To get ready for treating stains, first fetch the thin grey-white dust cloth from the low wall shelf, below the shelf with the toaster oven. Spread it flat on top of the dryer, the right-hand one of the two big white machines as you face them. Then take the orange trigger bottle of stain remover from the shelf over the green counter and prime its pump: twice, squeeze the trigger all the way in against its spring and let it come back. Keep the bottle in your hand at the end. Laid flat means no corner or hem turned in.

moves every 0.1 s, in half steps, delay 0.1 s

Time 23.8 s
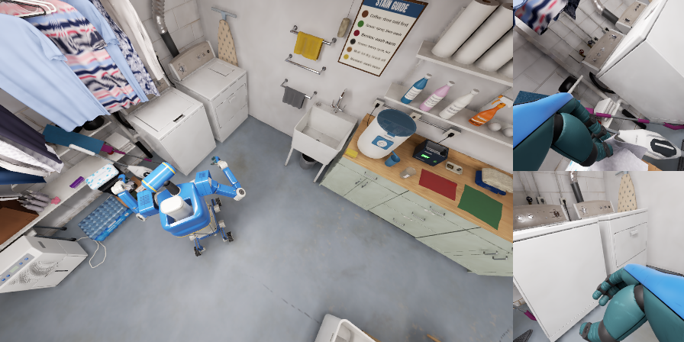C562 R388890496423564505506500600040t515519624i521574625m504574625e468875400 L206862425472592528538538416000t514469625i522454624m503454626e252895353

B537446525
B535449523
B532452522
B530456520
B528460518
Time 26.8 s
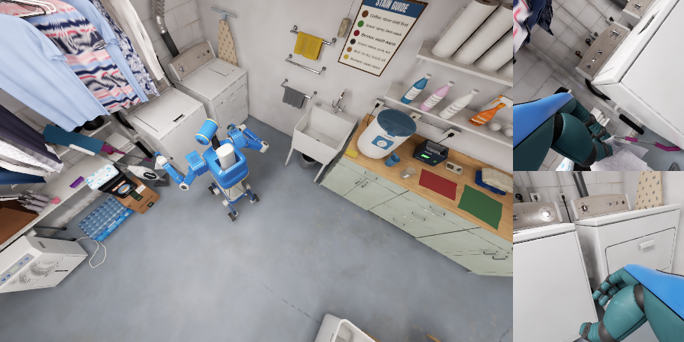C562 R424889605425564483478500598040t515519624i521574625m504574625e528875536 L269862486465592520560538430000t514469625i522455624m503454626e333895431

B519429519
B519428519
B520426520
B520426520
B519427520
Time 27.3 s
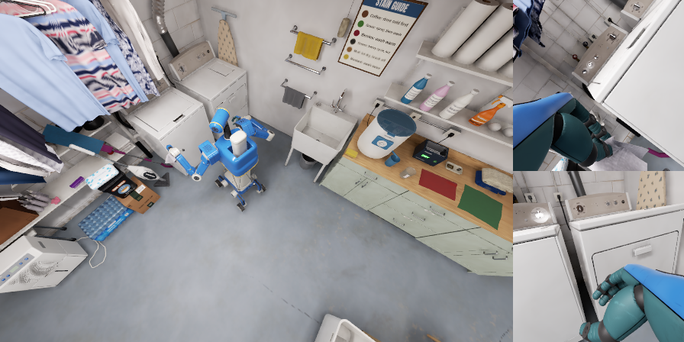C562 R437889638427564478471500596040t515519624i521574625m504574625e545875576 L291862508464592517565538434000t514469625i522455624m503454626e359895457

B518429519
B519430519
B518432519
B518434518
B517436517
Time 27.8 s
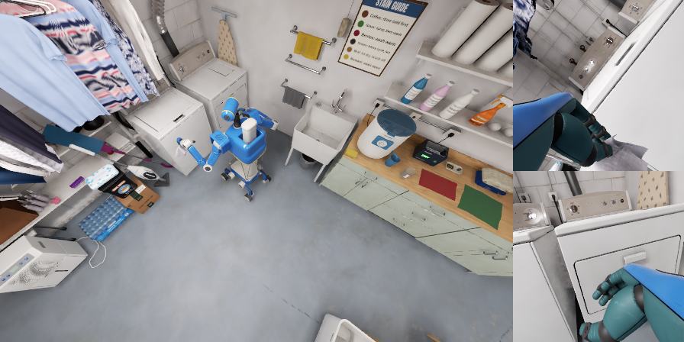C562 R447890670428564472464500593040t515519624i521574625m504574625e559875616 L310862530463592514570538439000t514469625i522455624m503454626e382895484

B516439516
B514443516
B514447515
B513451513
B512455512
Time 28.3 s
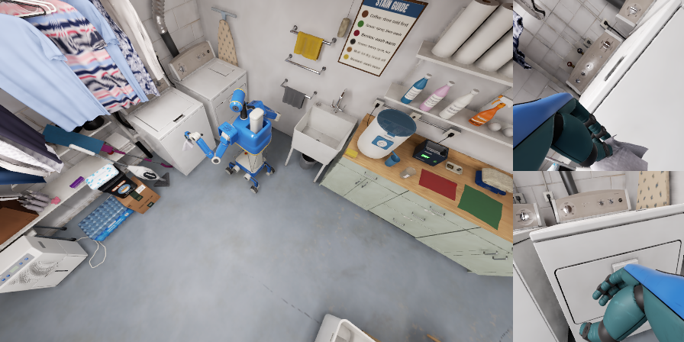C562 R453890696430564468459500591040t515519624i521574625m504574625e568875648 L325861549462592512573538443000t514469625i522455624m503454626e398895506

B510460511
B509465510
B507470508
B506475506
B505481505
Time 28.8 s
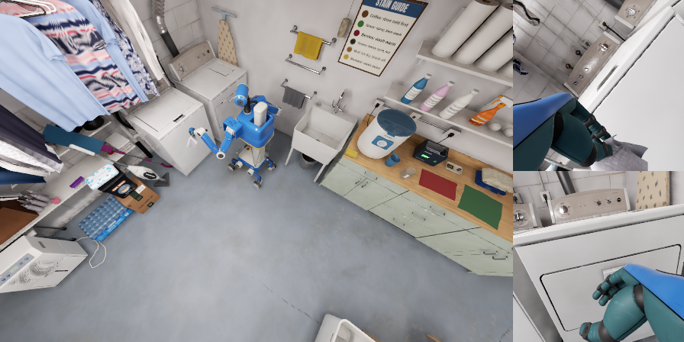C562 R456890711431564466456500590040t515519624i521574625m504574625e572875665 L332862559462592511575538445000t514469625i522455624m503454626e407895518

B504487504
B502492502
hold
hold
hold
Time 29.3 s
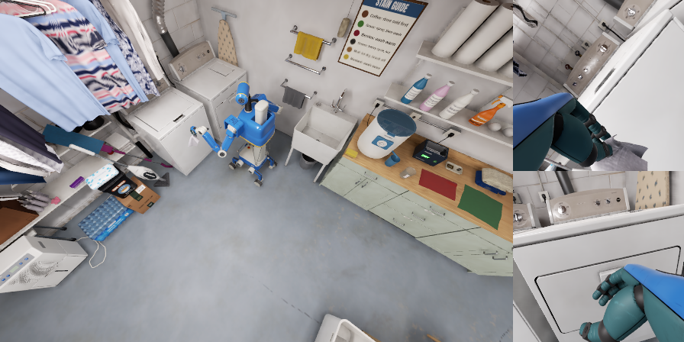C562 R457890715431564466455500590040t515519624i521574625m504574625e574875672 L335862563462592511575538446000t514469625i522455624m503454626e410895523

hold
hold
hold
hold
hold
